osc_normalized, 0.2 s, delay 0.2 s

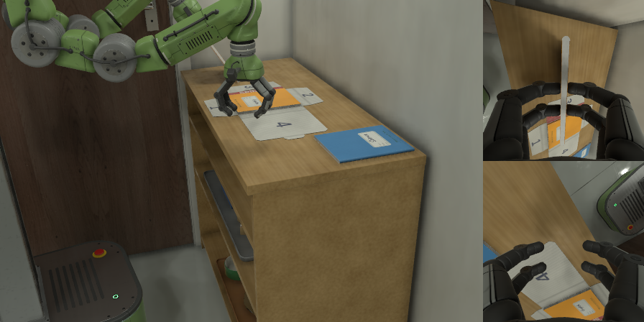R 512 -354 75, 0 0 -100, -73 68 0, 55, tips 18 -35 135, 18 35 135, -18 36 136, -18 -36 136. L 622 189 138, 49 -8 -87, 85 -15 50, 4, tips 18 10 127, 18 -9 125, -18 -9 126, -18 11 127. Base. Camera 10 -1480 545, 35 83 -44, 91 -42 -5

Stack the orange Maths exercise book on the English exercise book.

[0.000, 0.000, 0.000, 0.000, 0.000, 0.000, 0.13, 0.000, 0.000, 0.000, 0.000, 0.000, 0.000, 0.000, 0.000, 0.000, 0.000, 0.000, 0.000, 0.006, -0.057, 0.151, 0.000, 0.000, 0.000, 1.00, 0.000, 0.000, 0.000, 0.000, 0.000, 0.000, 0.000, 0.000, 0.000, 0.000, 0.000, 0.000, 0.000, 0.000, 0.000]
